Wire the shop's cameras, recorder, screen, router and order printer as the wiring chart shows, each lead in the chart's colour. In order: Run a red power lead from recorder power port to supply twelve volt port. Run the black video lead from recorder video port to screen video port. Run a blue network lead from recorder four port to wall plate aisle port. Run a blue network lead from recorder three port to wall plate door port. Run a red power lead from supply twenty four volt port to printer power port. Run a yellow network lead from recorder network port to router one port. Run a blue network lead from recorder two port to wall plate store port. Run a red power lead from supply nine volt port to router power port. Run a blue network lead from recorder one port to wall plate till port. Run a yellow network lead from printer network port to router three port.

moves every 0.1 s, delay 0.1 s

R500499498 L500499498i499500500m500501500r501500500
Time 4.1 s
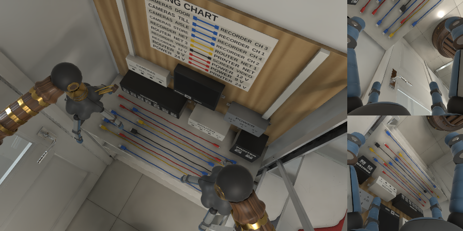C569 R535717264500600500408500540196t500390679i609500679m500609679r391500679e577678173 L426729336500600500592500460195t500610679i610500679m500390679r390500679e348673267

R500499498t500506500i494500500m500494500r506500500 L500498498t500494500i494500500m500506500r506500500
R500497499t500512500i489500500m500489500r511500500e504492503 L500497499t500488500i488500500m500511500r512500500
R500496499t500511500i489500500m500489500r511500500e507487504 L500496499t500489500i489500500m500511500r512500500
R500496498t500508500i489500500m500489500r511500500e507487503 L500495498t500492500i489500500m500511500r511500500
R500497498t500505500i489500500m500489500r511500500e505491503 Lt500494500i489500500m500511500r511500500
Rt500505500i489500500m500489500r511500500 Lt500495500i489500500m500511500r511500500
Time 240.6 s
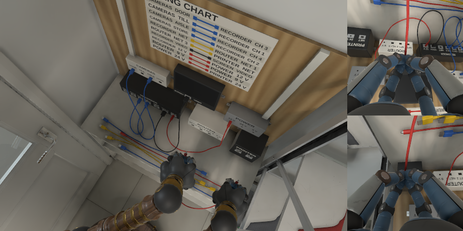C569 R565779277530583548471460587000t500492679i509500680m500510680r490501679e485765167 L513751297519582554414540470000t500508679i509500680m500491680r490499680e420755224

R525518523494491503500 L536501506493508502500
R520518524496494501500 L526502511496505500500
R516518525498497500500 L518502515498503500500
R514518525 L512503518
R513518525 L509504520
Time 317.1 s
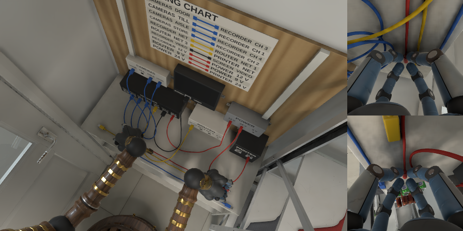C569 R559811279554584497581449527018t500481678i519502679m499518679r481501678e484764184 L441811342467584543522551417018t500519678i519498679m500482678r481500678e396762232

R499500499i500499500 Lt500500501i500501500
Rt500501500m501500500 L499500499t500499500m500501500r501500500
R500500500t500501500i499499500r501500500
R500500500 Lt500499500i499500500
Rm500499500
Rt500501501
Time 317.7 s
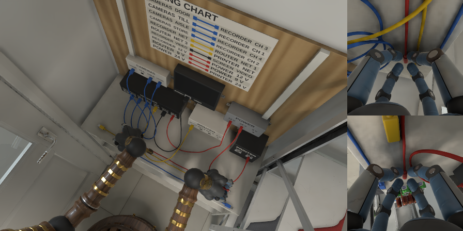C569 R559811279554584497581449527019t500482678i520501679m500519679r481501679e484764184 L441811342467584543522551417018t500519679i520499679m500481679r481500679e396763232

Ri499499500r501499500 Li499501500m500501500r501500500
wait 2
Rt500506500i494500500m500494500r506500500 Lt500495500i495500500m500505500r505500500
Li495500500
Rt500506499i494500499m500494499r506500499 Lt500495500i494500500m500505500r506500500
Rt500506499i493500499m500494499r507500499 Lt500495500i494500500m500506500r506500500
Rt500506500m500494500 Lt500495500i494500500m500506500r506500500
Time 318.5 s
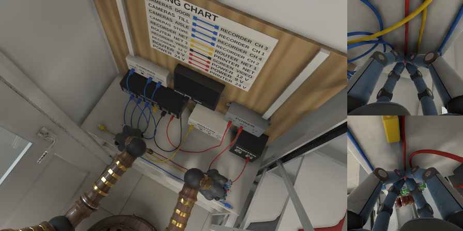C569 R559811279554584497581449527006t500488679i514500679m500513679r486500679e484764184 L441811342467584543522551417008t500514679i514500679m500486679r486500679e396763232

Ri493500499r507500499 Lt500494499i493500499m500506499r507500499
Rt500503498i496500498m500496498r505500498 Lt500497499i495500498m500504498r505500498
Rt500515491i479500488m500479487r522499487 Lt500486492i478500487m500522487r522500487
Rt500522486i470500479m500469479r532499478 Lt500475483i463500473m500537473r538500472
Ri470500480 Lt500467475i455499460m500546460r547500459
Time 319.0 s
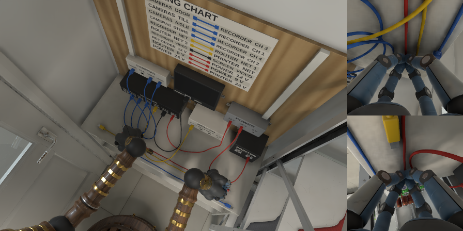C569 R559811279554584498581449527000t500491680i510500680m500511680r488501681e484764184 L441811342467584543522551417001t500510680i510501680m500489680r489500680e396763232

Ri470500479m500470479r531499478 Lt500468476m500545461r545500460
Rt500522486i469500479m500469479r532499478
Ri468500478m500469478r533499477 Li456500461
Rt500523485i468500477m500468477r534499476
Ri467500475m500467476
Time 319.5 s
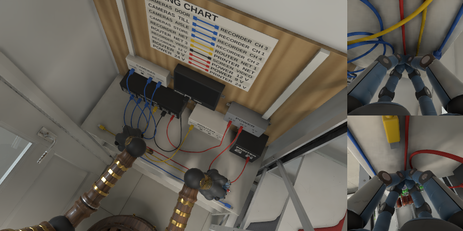C569 R559811279554584498581449527000t500492680i509500680m500510680r489501680e484764184 L441811341467584543522551417000t500509679i509500680m500491679r491500680e396763232

Rt500524484i466500475r535499475
Ri465500474m500466475r536499474
Rt500525483i465500473m500465474r537499473
Rt500526482i464500472m500464473r537499472
Ri463500471m500463472r538499471
Rt500527481m500463471r539499470
Ri462500469m500462470r540499469
Rt500528480i461500469m500461469r540499468
Rt500529479i460500467m500460468r541499467
Rm500460467r542499466
R499498499t500530478i459500465m500459466r543499465 L499498500
Ri458500464m500458465r543499464
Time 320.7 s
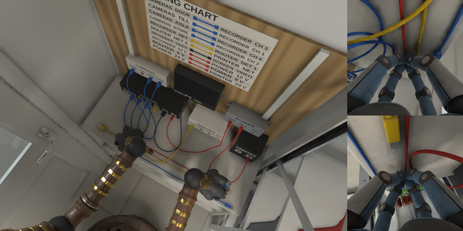C569 R559811279554584498581449527000t500493679i509500680m500510680r490501680e484764184 L441811342467584543522551417000t500509679i509500680m500491679r491500680e396763232

R499498499t500531477i457500464m500458464r544499463 L500498499
Ri457500463m500457464
R500498500t500532476i456500462m500456463r545499462 L499498499
R499498500i455500461m500456462r546499461 L499498499
R499495499t500533475m500455461r546499460 L500496499
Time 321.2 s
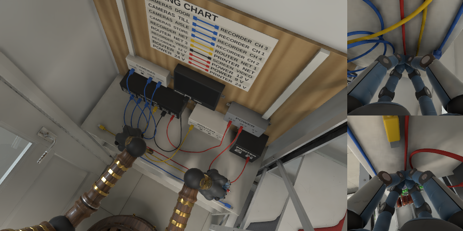C569 R559810279554584498581449527000t500493679i509500680m500509680r490501680e484764184 L441810341467584543522551417000t500509679i509500680m500491679r491500680e396762232

R498491499 L501492499
R498489500 L501488499
R498488501 L500488499
R498488500 L500488498
R498488500 L501488498
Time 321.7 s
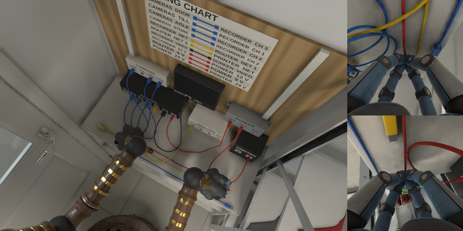C569 R559806279554584498581449527000t500493679i509501680m500509680r490501680e484764185 L441806341468584543522551417000t500509679i509500680m500491679r491500680e397762232

R498491500 L501491499
R499495500
hold
L499499499
hold
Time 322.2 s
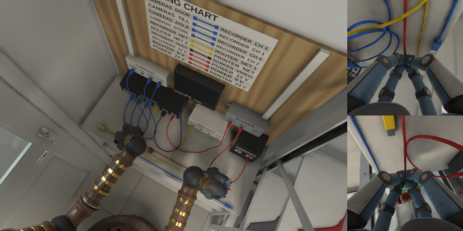C569 R558803279554584498581449527000t500493679i509501680m500509680r490501680e484763185 L442803341467584543522551417000t500509679i509500680m500491679r491500680e398762233

R497496496498500500500 L498495496499500501500
R493489490495500502500 L495489489496500503500
R489483486492499502500 L493483484494501505500
R487479484489498501500 L493479481493502508500
R487478484488497498500 L494478480495503512500
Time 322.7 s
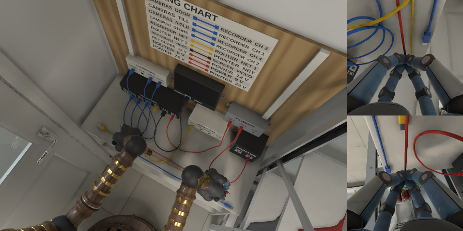C569 R555797275552585491582453533000t500493679i509501680m500509680r490501680e484763186 L440797336463585538518547414000t500509679i509500680m500491679r491500680e398762232

R488478486488495494500 L496478483498505514500
R491477486488493491500 L498477483500508513500
R495474485490490491500 L500474482502510512500
R498471481493487492500 L501471480504512510500
R502468478496485493500 L504469477504515508500
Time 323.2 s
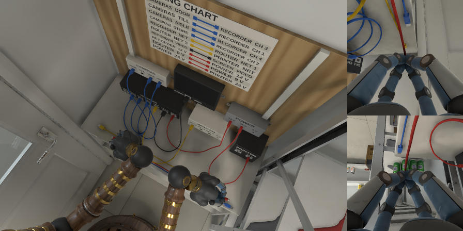C569 R551784267564575484569452554000t500493679i509501680m500509680r490501680e482764183 L439784326451575544494548413000t500509679i509500680m500491679r491500680e398762231

R504469479498484494500 L508471476503516505500
R503471483499484495500 L513476477503516503500
R501475488499483497500 L519483480502517502500
R500479494500483498500 L525489482501517502500
R501482503500483498500 L531494487501517501500
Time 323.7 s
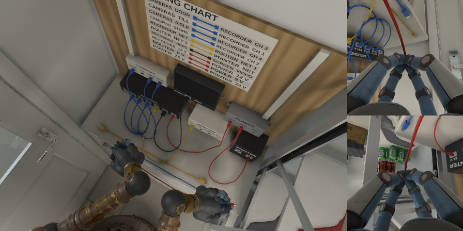C569 R552768258572569504545449573000t500493679i509501680m499509680r490501680e481766166 L447770315464569562464551422000t500509679i509500680m500491679r491500680e389764226

R503483513500482499500 L537497495500518500500
R505484519500482500500 L541498500499518500500
R505484520500482500500 L541498500500518499500
R504484518500482500500 L540499498500518499500
R502484515500483501500 L539498496499518499500
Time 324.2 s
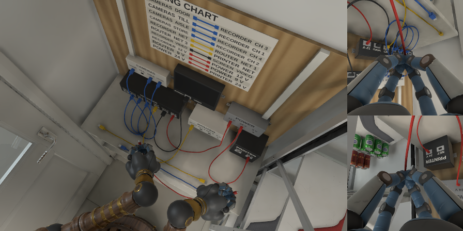C569 R555759268567569528517449584000t500493679i509501680m499509680r490501680e481766163 L469769313486569571440551439000t500509679i509500680m500491679r491500680e392764225

R501485512500483501500 L537498493498518499500
R501486509500483502500 L535498490497518499500
R499488504498483504500 L533498487496518499500
R497490500496483505500 L530499484494517500500e509498497
R501493505495484505500 L526499480492516501500
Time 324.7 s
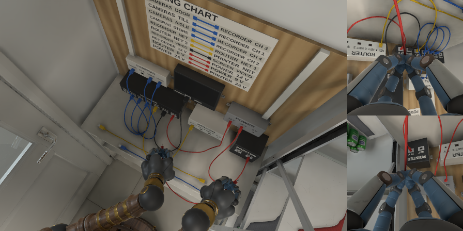C569 R555753274551573545491452587000t500493679i509501680m499509680r490501680e482765168 L491769308509573568422548459000t500509679i509500680m500491679r491500680e397763225

R509495516494486506500 L523498476491516501500
R516497528493487506500e514491558 L523498482491515502500
R521498537492488506500 L527499493490514503500
R521499541492489506500 L530500504491512503500
R522499539493491504500 L529500510493510503500
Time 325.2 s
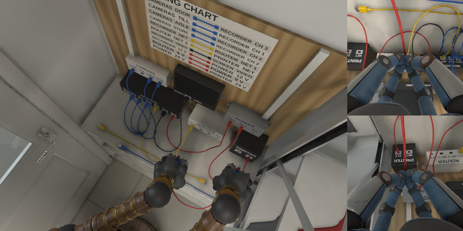C569 R562752288530584546473461588000t500493679i509501680m499509680r490501680e489762192 L507769300522584550411538475000t500509679i509500680m500491679r491500680e406760225

R520500536495493503500 L525501513494508502500
R518500533497496502500 L520501516496505501500
R516501531498498500500 L516502518498503500500
R515503530 L513503522499502500500
R513505529501500499500 L510504522e517491507
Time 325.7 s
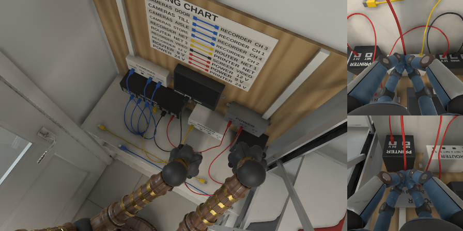C569 R573753308521589541465467588000t500493679i509501680m499509680r490501680e498751216 L520771309524588540407533483000t500509679i509500680m500491679r491500680e421754231

R512504524 L508504519
R508502516 L506502512
hold
hold
R498499498 L498499499
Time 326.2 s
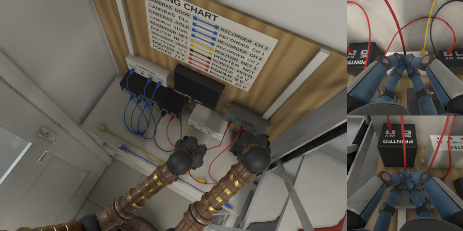C569 R578755317521588542465467588000t500493679i509501680m499509680r490501680e501746223 L524773316524589540407533483000t500509679i509500680m500491679r491500680e427751233

hold
hold
hold
hold
hold
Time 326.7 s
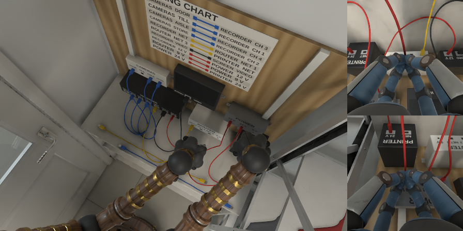C569 R578755317521588542465467588000t500493679i509501680m499509680r490501680e501747223 L524773316524588540407533483000t500509679i509500680m500491679r491500680e427751233

hold
R500498504
R502499509e501492511
R503499509
R502498508
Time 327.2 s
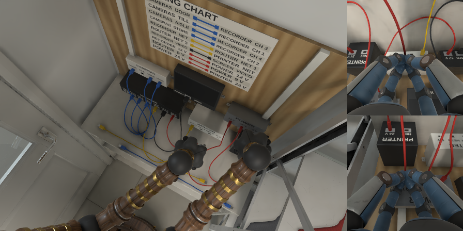C569 R579755320521588542465467588000t500493679i509501680m499509680r490501680e501745224 L524773316524588540407533483000t500509679i509500680m500491679r491500680e427751233

R502498504
R501499502
R500499502
R500498503
R500498503
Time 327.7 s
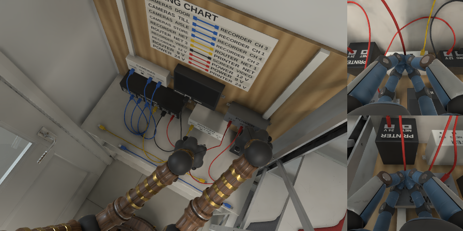C569 R580755322521588542465467588000t500493679i509500680m500509679r490501680e502744226 L524773316524588540407533483000t500509679i509500680m500491679r491500680e427751233

R501498504
hold
Ri455500460
hold
hold
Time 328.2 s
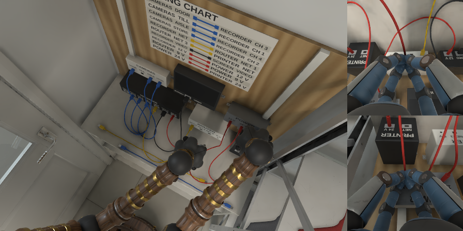C569 R581755322521589541465467588000t500493679i509500680m500509679r490501680e502743227 L524773316524588540407533483000t500509679i509500680m500491679r491500680e427751233

hold
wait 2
R500498503
R500498504
R501498505
R501498505
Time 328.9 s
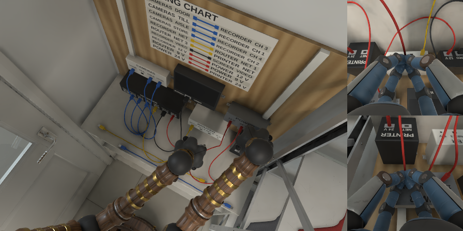C569 R581755323521589541465467588000t500493679i509500680m500509679r490500680e502743228 L523773316524588540407533483000t500509679i509500680m500491679r491500680e427751233

hold
hold
hold
R501499506
R502499507
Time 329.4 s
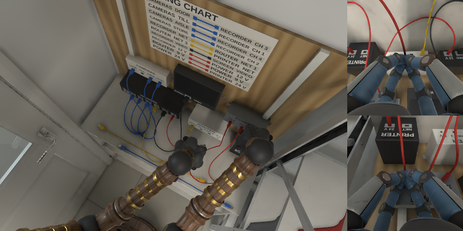C569 R581755323521589541466467588000t500493679i509500680m500509679r490500680e503742228 L524773316524588540407533483000t500509679i509500680m500491679r491500680e427751233

R502498508
R501498507
R502498508
R503498509
hold
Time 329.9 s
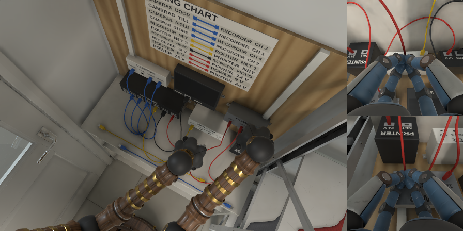C569 R581755324520589541466468588000t500492680i509499680m500509679r490500680e503741229 L523772316524588540407533483000t500509679i509500680m500491679r491500680e427751234

R503499509 L499500501
hold
hold
Rm500457462
hold
R501499504
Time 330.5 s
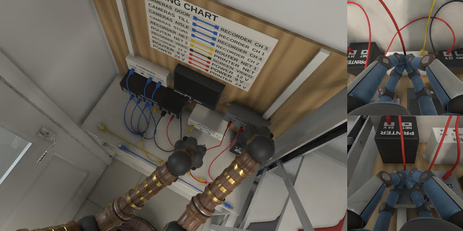C569 R582755324520589540466468588000t500492680i510499680m500508679r490500680e504741230 L523772316524588540407533483000t500509679i509500680m500491679r491500680e427750234

R498499500i454501460
R498499500t500526480i463501469m500465470r538500469
R498499500501500499500t500506492i486500487m500487488r515500487
Rt500487500i507500497m500508498r493500497
Rt500486500i512501499m500513500r489500499
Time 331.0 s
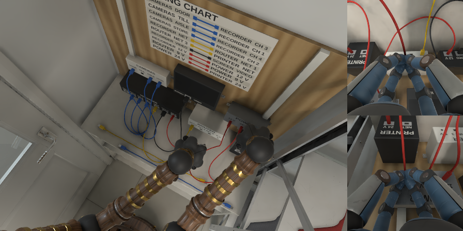C569 R582755324521589541465467588000t500491678i511499678m500510678r489500679e503742229 L524773316524588540407533483000t500509679i509500680m500491679r491500680e427751234

Ri513501501m500511502r490500501
R498498499i508501502
Rt500499500i502500501
Rt500498500i501500500m500503500r495500501
R496495494i502500500m500503500r494501501
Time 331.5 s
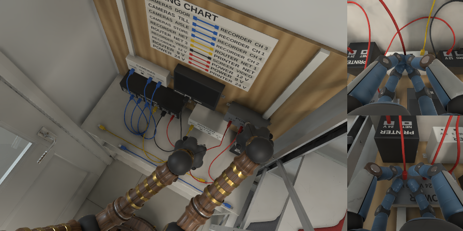C569 R581755324521588542465467588024t500478679i523500679m500521679r480500678e503742228 L523773316524588540407533483000t500509679i509500680m500491679r491500680e427751233

R492491486r494501501
R487489478501501499500r498500500
R485490472502501499500r501500500
R483494464503500499500
R481499459505500498500
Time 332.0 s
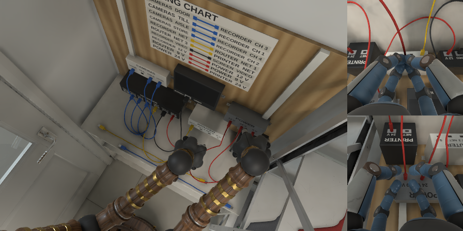C569 R576751313523587544466465587028t500476679i524500679m500524679r475500679e500747222 L523773316524588540407533483000t500509679i509500680m500491679r491500680e427751233

R480502456506500497500
R480502455505500497500 L499499499
R481502456505500497500 L506502495
R481502456506500498500 L515506491
R481502456506500498500 L524511488
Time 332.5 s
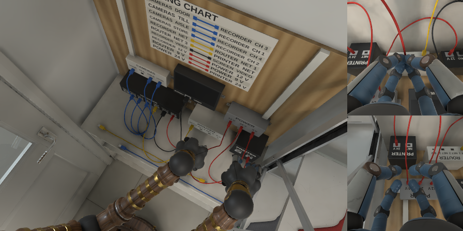C569 R566752289528580553464458583029t500476679i525500679m500524679r476500679e492760196 L526774315524588540407533483000t500509679i509500680m500491679r491500680e427750233

R482502458505500497500 L530516488501499499500
R488502470504500498500 L531520495
R495501485504500498500 L528523504
R499501496504500498500 L521524515
R501501501 L515524522
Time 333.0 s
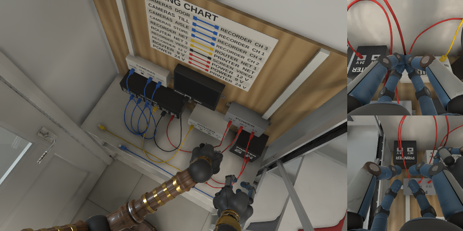C569 R561752274532573560462452579029t500476679i525500679m500524679r476500679e485765171 L542785313524588541407533482000t500509679i509500680m500491679r491500680e435745234

R501500502501500500500 L510521522
L508516518
L504509510
hold
hold
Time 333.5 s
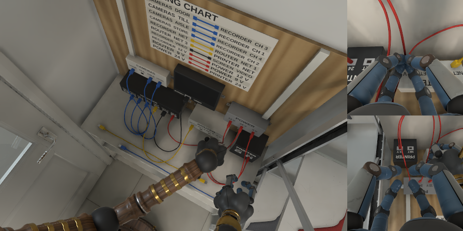C569 R562753275532572561462451578029t500476679i525500679m500524679r476500679e485765169 L548794322524588541407533482000t500509679i509500680m500491679r491500680e441740240

hold
L498499501
hold
hold
R498499500 L498499501
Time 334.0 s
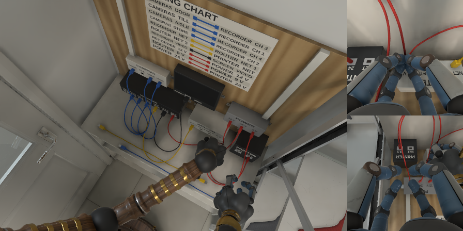C569 R562753275532572561462451578029t500476679i525500679m500524679r476500679e485765169 L547794322524588541408534482000t500509679i509500680m500491679r491500680e441740240

hold
hold
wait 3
L495499493
L491499485
L489500480
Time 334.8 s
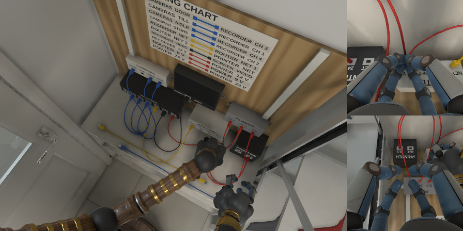C569 R562753275532572561462451578029t500476679i525500679m500524679r476500679e485765169 L547794322524588541408534482000t500509679i509500680m500491679r491500680e440741239

L489500478e491509487
L490500481
L492501485
L495500491
hold
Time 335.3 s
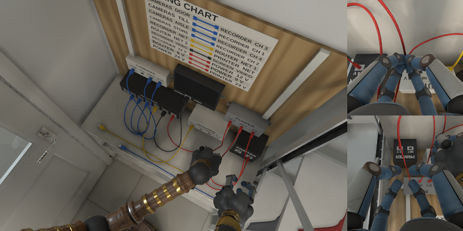C569 R562753275532572561462451578029t500476679i525500679m500524679r476500679e485765169 L542794311525588541408534483000t500509679i509500680m500491679r491500680e433747233

hold
hold
hold
hold
L499499499
L499499498
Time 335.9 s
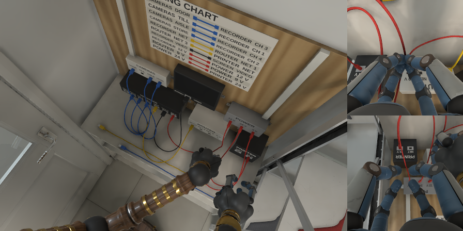C569 R562753275532572561462451578029t500476679i525500679m500524679r476500679e485765169 L541794310524588541408534482000t500509679i509500680m500491679r491500680e433747233

hold
hold
hold
L492496503
L485494506
L482494508500501500500
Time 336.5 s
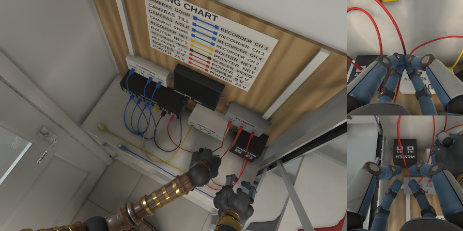C569 R562753275532572561462451578029t500476679i525500679m500524679r476500679e485765169 L540794311524588541408534482000t500509679i509500680m500491679r491500680e432748233

L483495510
L492496513
L503498516
L511500515
L514501512
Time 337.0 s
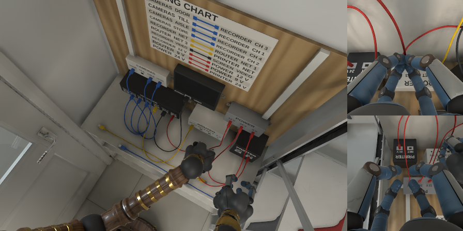C569 R562753275532572561462451578029t500476679i525500679m500524679r476500679e485765169 L536792317525588540407534483000t500509679i509500680m500491679r491500680e431748235

L516501506500500500500
L517502503
L516500502
L513499503
L507499502
